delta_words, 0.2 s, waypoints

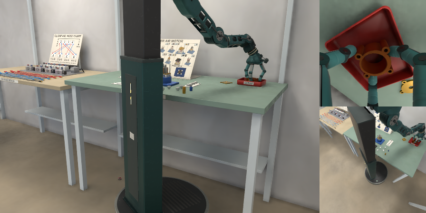R 583 279 1683, 0 100 0, -100 0 6, 63, tips 0 -42 152, 34 19 152, -33 19 152. Base. Camera 1166, 0 26 96, 100 0 0

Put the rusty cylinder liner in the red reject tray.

R right 0 tipaway 0 open 7t500498500i503502500m496502500 B500500500
